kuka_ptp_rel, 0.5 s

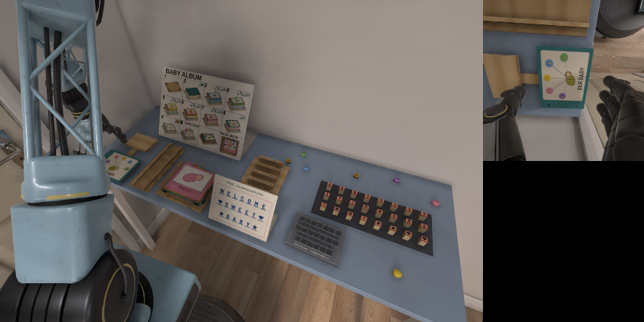R joints -19 43 36 107 -37 43 -99, 501 463 890, 0 -1 -100, -100 9 0, 140, tips 0 -83 176, 30 81 178, 0 80 178, -30 81 178. Torso joints 505. Base. Camera 51 -281 1540, 63 26 -73, 34 -94 -4

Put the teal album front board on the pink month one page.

PTP_REL {A1 -0.65, A2 1.54, A3 -0.74, A4 -0.32, A5 -0.97, A6 -0.78, A7 0.43}
GRIP(141.6)
